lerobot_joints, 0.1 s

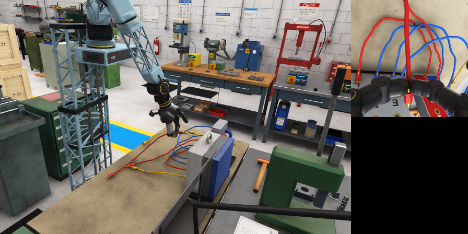R joints 53 63 30 120 -106 3 -26, 594 -139 193, 26 30 -92, -11 95 28, 0, tips 0 -14 158, 30 94 176, 0 9 161, -30 95 176. Torso joints 878. Base. Camera 925 -1160 746, -29 87 -40, 94 34 5
{"j1.pos": 52.8, "j2.pos": 63.3, "j3.pos": 29.9, "j4.pos": 119.8, "j5.pos": -106.4, "j6.pos": 3.0, "j7.pos": -26.2, "grip.pos": 0, "thumb_x.pos": 0.0, "thumb_y.pos": -13.8, "thumb_z.pos": 158.1, "index_x.pos": 30.3, "index_y.pos": 94.4, "index_z.pos": 175.9, "middle_x.pos": 0.0, "middle_y.pos": 9.2, "middle_z.pos": 160.6, "ring_x.pos": -30.3, "ring_y.pos": 95.0, "ring_z.pos": 175.9, "t1.pos": 878.1, "forward.pos": 0.0, "left.pos": 0.0, "turn_left.pos": 0.0}

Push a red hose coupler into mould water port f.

{"j1.pos": 54.2, "j2.pos": 67.1, "j3.pos": 30.4, "j4.pos": 114.6, "j5.pos": -103.5, "j6.pos": 3.6, "j7.pos": -23.5, "grip.pos": 0, "thumb_x.pos": 0.0, "thumb_y.pos": -4.9, "thumb_z.pos": 153.0, "index_x.pos": 30.3, "index_y.pos": 94.0, "index_z.pos": 176.1, "middle_x.pos": 0.0, "middle_y.pos": -5.7, "middle_z.pos": 151.5, "ring_x.pos": -30.3, "ring_y.pos": 94.7, "ring_z.pos": 176.0, "t1.pos": 878.0, "forward.pos": 0.1, "left.pos": 0.0, "turn_left.pos": 0.0}
